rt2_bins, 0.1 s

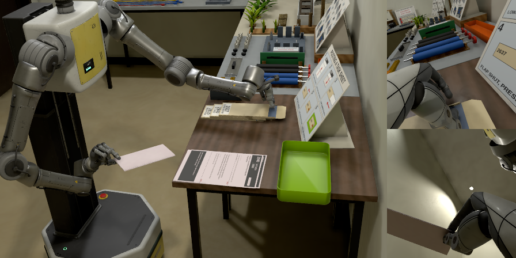R 276 -206 46, 93 -36 2, -1 4 100, 0, tips 17 42 134, 18 54 135, 7 49 68, -11 47 60. L 770 366 22, 34 6 -94, 18 -98 0, 11, tips 17 -31 122, 18 -71 123, 7 -47 80, -11 -44 71. Base. Camera 1047 -1528 1000, -29 82 -49, 95 29 -7

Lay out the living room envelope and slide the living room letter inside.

0 128 128 128 128 128 128 255 128 128 128 128 128 128 128 128 128 128 128 128 128 128 128 128 128 128 243 128 128 128 128 128 128 128 128 128 128 128 128 128 128 128
